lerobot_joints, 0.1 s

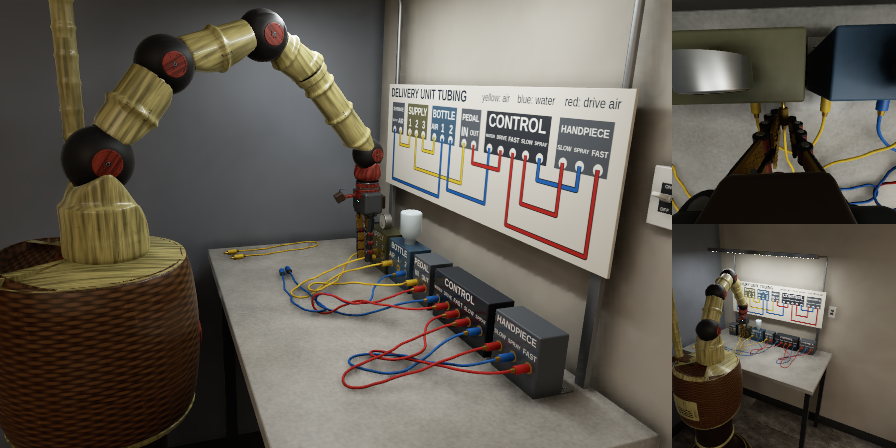R joints -18 37 24 75 0 41 18, 677 210 61, 3 0 -100, 0 -100 0, 13. Torso joints 257. Base. Camera 128 -1084 516, 32 91 -26, 94 -33 2
{"j1.pos": -18.0, "j2.pos": 37.4, "j3.pos": 24.4, "j4.pos": 75.0, "j5.pos": -0.3, "j6.pos": 41.4, "j7.pos": 18.0, "grip.pos": 10, "t1.pos": 257.5, "forward.pos": 0.0, "left.pos": 0.0, "turn_left.pos": 0.0}

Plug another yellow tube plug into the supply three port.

{"j1.pos": -17.8, "j2.pos": 38.5, "j3.pos": 23.6, "j4.pos": 73.5, "j5.pos": -0.2, "j6.pos": 42.6, "j7.pos": 17.8, "grip.pos": 0, "t1.pos": 257.5, "forward.pos": 0.0, "left.pos": 0.0, "turn_left.pos": 0.0}
